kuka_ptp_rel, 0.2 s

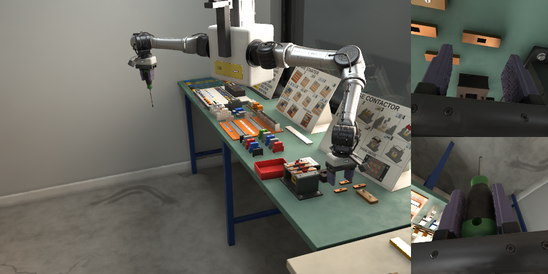R joints 97 56 -85 124 99 -97 -141, 419 -240 316, 0 0 -100, 48 -87 0, 31. L joints 70 101 -110 82 102 -52 42, 220 742 48, 0 0 -100, 92 -40 0, 61. Torso joints 394. Base. Camera 1296 1376 763, -55 -73 -40, -78 62 -7

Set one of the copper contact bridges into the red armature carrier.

R: PTP_REL {A1 0.03, A2 -0.02, A3 0.01, A4 -0.09, A5 0.00, A6 -0.03, A7 -0.07}
R: GRIP(0.0)
L: PTP_REL {A1 -0.18, A2 -1.49, A3 -1.28, A4 -2.26, A5 1.72, A6 1.15, A7 -1.48}
